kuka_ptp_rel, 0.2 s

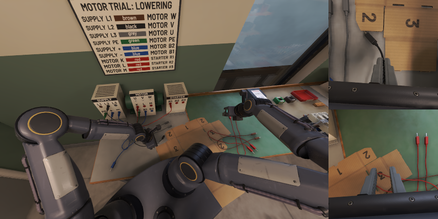R joints -10 -39 -64 120 -48 41 -6, 168 -564 216, 39 -26 -88, -56 -83 0, 24. L joints -20 60 27 113 -59 21 -8, 297 -146 60, -7 -40 -91, -98 18 0, 2. Torso joints 592. Base. Head -31 52. Camera 36 -41 749, 53 -32 -78, -52 -85 0

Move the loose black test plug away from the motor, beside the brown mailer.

L: PTP_REL {A1 3.70, A2 2.22, A3 3.39, A4 -0.14, A5 0.06, A6 3.18, A7 -8.65}
L: GRIP(0.2)
